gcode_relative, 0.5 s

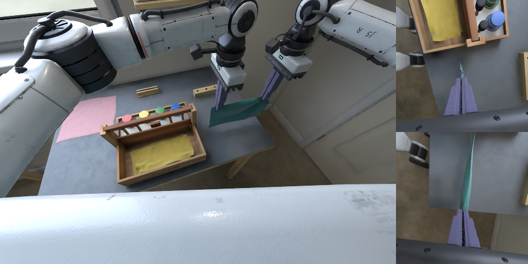R 519 -278 181, 0 0 -100, 97 24 0, 2. L 474 -92 180, -1 0 -100, 97 24 0, 2. Base. Head -2 58. Camera 139 -3 541, 53 -2 -85, -3 -100 0

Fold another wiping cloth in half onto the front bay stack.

T1 G91 G1 X-2.0 Y-1.4 Z15.3 A0.0 B0.0 C0.0 S3.7
T2 G91 G1 X-1.7 Y-0.3 Z16.1 A0.0 B0.0 C0.0 S3.7
